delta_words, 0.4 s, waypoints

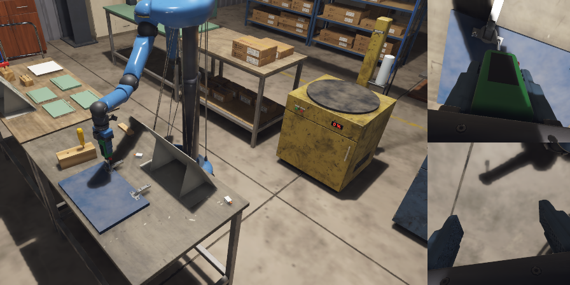R -292 1127 2692, 0 100 0, -21 0 -98, 94. L -493 985 1280, -1 100 0, 80 0 -60, 46. Base. Camera 1166, 3 59 81, 100 -4 0

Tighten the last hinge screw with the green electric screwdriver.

R down 1 away 1 tipaway 0 L right 1 up 3 away 1 close 10
